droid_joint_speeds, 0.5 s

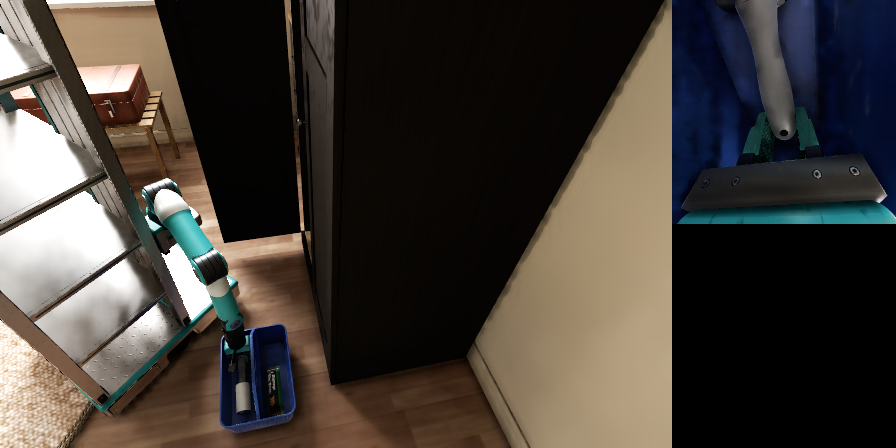R joints 107 94 83 2 -4 -152, 95 -499 48, -7 -7 -99, -71 71 0, 28. Torso joints 211. Camera -285 -1171 1452, 61 38 -69, 54 -84 2

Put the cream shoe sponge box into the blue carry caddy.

[0.00, 0.07, -0.09, -0.01, 0.03, 0.00, 0.48, 0.000]
